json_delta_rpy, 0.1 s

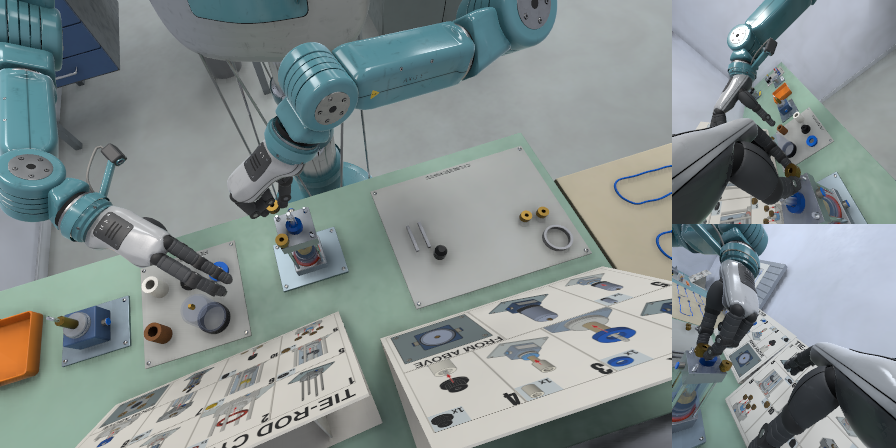R 524 -1 203, 4 47 -88, 44 78 44, 96, tips 15 -12 123, 21 106 124, 4 106 125. L 417 73 192, 0 0 -100, -57 82 0, 7, tips 15 -30 124, 16 -60 125, 6 -45 64. Base. Camera 658 256 669, -42 -15 -90, -14 99 -10

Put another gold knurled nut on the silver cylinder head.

{"left": {"position": {"x": 0.6, "y": 0.0, "z": -1.3}, "grip": 0.00, "thumb": {"thumb_x": 0.0, "thumb_y": 0.9, "thumb_z": 0.0}, "index": {"index_x": -1.0, "index_y": -1.0, "index_z": 1.0}}}
